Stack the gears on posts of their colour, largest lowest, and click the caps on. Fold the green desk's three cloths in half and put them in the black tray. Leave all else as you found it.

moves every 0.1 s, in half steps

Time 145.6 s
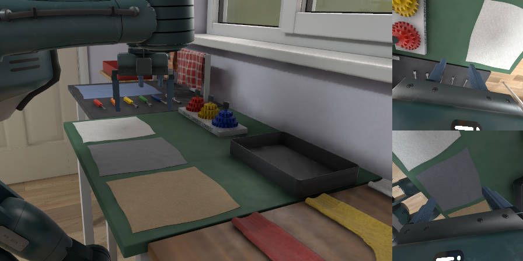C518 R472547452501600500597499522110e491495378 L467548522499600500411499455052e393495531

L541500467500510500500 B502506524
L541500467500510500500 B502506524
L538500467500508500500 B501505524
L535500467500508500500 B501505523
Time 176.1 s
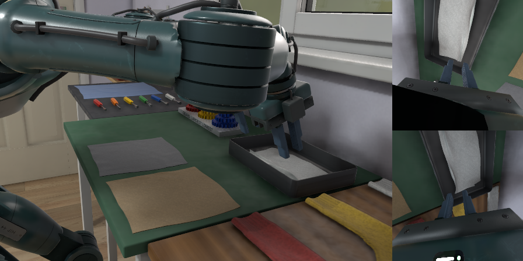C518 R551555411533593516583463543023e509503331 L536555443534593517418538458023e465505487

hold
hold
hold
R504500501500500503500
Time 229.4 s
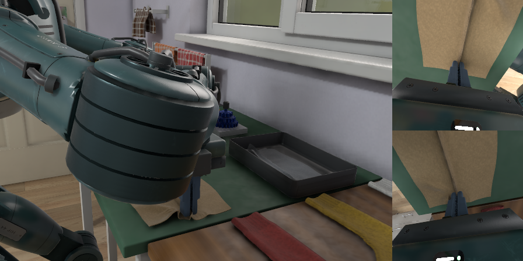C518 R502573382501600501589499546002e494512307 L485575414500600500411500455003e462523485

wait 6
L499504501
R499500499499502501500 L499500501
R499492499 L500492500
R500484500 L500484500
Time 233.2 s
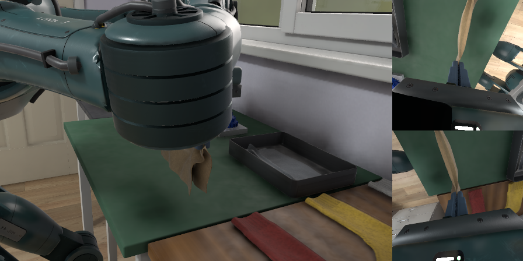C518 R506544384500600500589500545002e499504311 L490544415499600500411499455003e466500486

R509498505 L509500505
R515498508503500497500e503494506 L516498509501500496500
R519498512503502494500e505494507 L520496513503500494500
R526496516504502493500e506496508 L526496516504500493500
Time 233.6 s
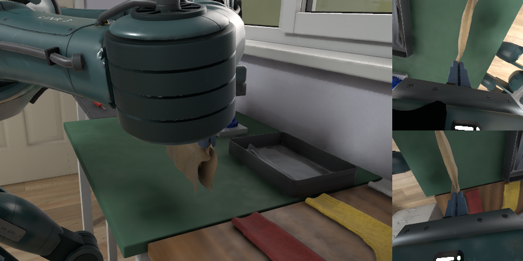C518 R508544385502600500589498545002e499503312 L492544417502600501411502455003e466499486

R532496521505500491500 L534496520505500491500
R538496524507498490500 L539496525507500490500
R542494528506498487500 L544494529506500487500
R548494530506500487500 L550494531506500487500
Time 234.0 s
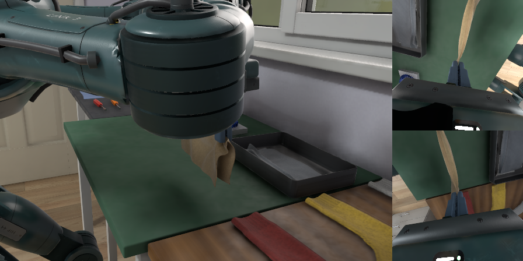C518 R516543390508600504589491545002e501503315 L500543422508600505411509455003e465497487

R553492534508500485500 L554494533508500485500
R553492534508500485500 L554492533506500484500
R553492534508500485500 L554492533506500484500
R554494533506500484500 L556494534508500485500
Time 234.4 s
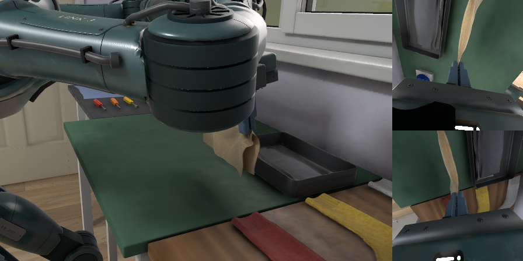C518 R527541397518598509587480544002e504504321 L511541429519598509413521456003e465495489

R553494531508500483500 L555494531508500485500
R553496531509500484500 L555494531509500484500
R555496531509500484500 L555496531508500483500
R555498531508500485500e508498515 L555498528508500483500
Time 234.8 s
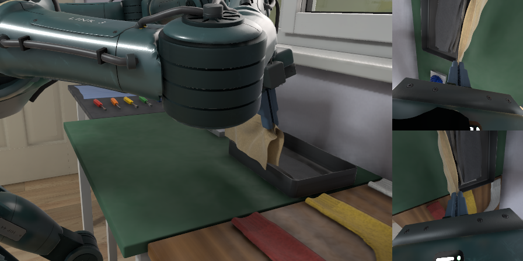C518 R540540405530594515584466542002e507504325 L524540436530594516416534457003e465494489

R555500528508500485500 L557498530509500484500e500492497
R555498528508500483500 L557498527508500485500e502490491
R555500528508500483500 L557500527506500484500
R555500528509498484500 L555500528508500483500
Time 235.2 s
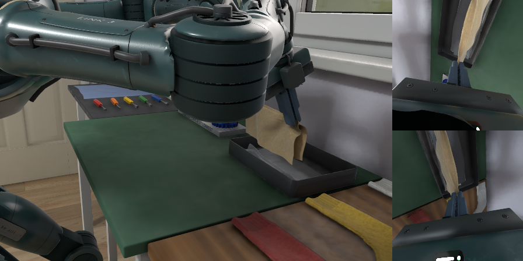C518 R550539410539590520580456540002e508504329 L535540442539590521420544459003e465493487

R555500528508500485500 L555498528509500484500
R555500528508500485500 L557498527508500485500
R555500528508500485500 L555500528506500484500
R555500528508500485500 L557500530506502487500
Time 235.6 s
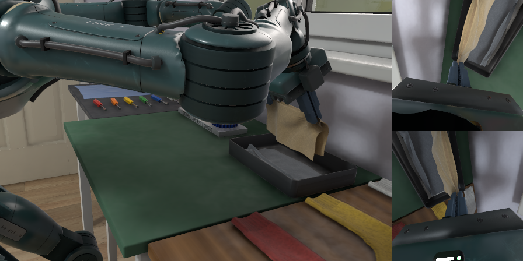C518 R564539417549583525574444537002e510506334 L549540449550582526427557462003e466494485

R555500528506500487500 L557500530505500488500
R557502530505500488500 L558500528505500488500
R557502530504500490500 L557500527504500490500
R558500528504500493500 L558500528504500493500
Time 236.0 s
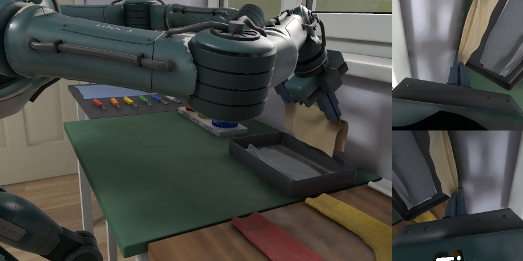C518 R576540423556578528570437535002e512508342 L561540455556578529431563465003e467496480

R558502528504500493500 L558502528504500493500
R551508527503500494500 L554510524
R542518522503500494500 L544518520503500494500
R525528512 L525528512
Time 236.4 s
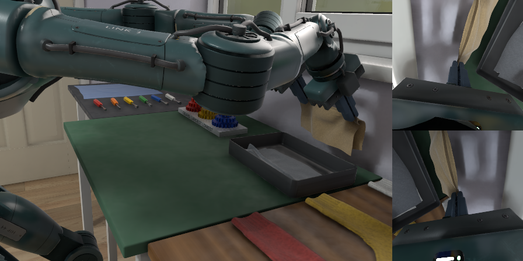C518 R586541428558576530567434534002e513509351 L571541461558575530433566466003e469500469

R509534505e499506504 L510534504
R500532503e500508503 L504532501
R500524500e499508499 L501528499
R500520500e499508499 L500518497
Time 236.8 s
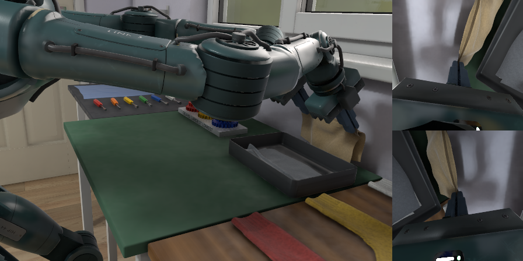C518 R588548430559575530567433533002e513511352 L574549462559574531434567466003e469504466

R501512499e499506499 L499510499
L499506501
hold
hold
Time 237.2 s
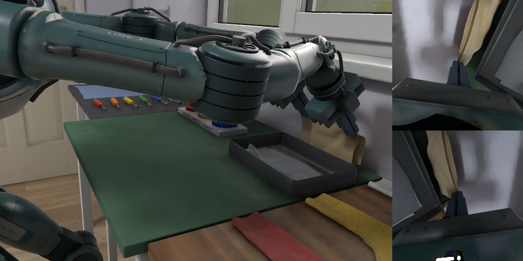C518 R589550429559575530567433533002e513512352 L573550462560574531434567466003e469504467

hold
hold
hold
hold
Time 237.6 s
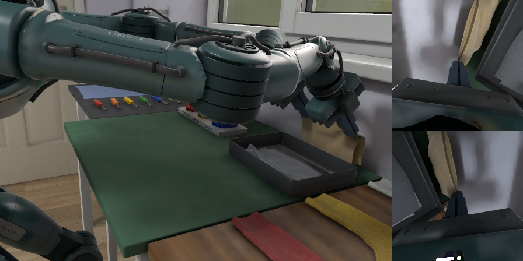C518 R589550429559575530567433533002e513512352 L573550462559574531434567466003e469504467

hold
R496500499 L499500499
R493502496 L494502497
R490506493 L490504496
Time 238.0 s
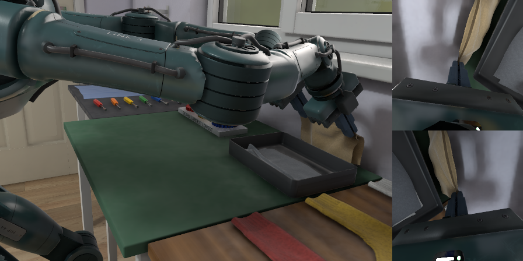C518 R588550429559575530567433533002e513512351 L573550461559574531434567466003e469504468

R487506494 L485506492
R483506492 L484508491e497492524
R478506491 L480508490
R480508490 L480508490
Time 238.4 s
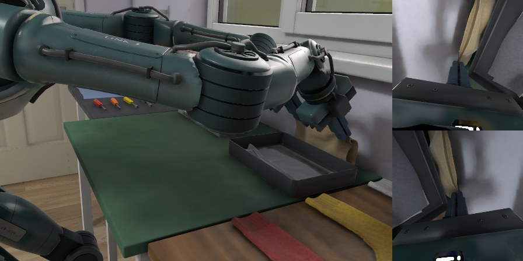C518 R584552427559575530567433533002e512513347 L569552459560574531434567467003e469503473

R481508491500498500500 L480508490
R478510491 L480510490499502501500
R480510490 L478510491
R480510490499500501500 L481510491499500501500
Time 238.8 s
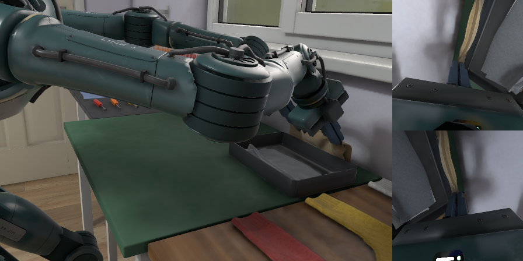C518 R579554425559575531566434534002e511514343 L564554457559575530433567467003e468503478

R481510491497500503500 L481512491497500503500
R481510491 L481512491
R481510491499500504500 L480512490497500503500
R480510490 L481512488499500504500
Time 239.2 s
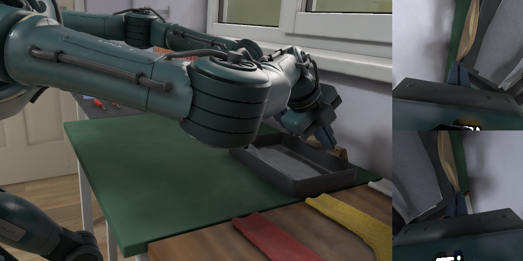C518 R576555424558576530568435535002e511515340 L561556455558576529432565465003e467504481

R481510488499500504500 L482510490499500504500
R481512491 L481510491499500504500
R481510491497500503500 L481510491497500503500
R481510491497500503500 L480510490497500503500
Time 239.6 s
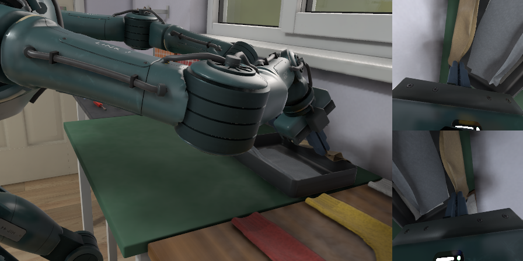C518 R571558421555578528570438536002e510516338 L556559453556578528430562464003e467505482

R482510490497500506500 L481510491499500504500
R482510490497500506500 L481510491497500506500
R481510491497500506500 L482510490496500507500
R481510491496500507500 L482510490496500507500
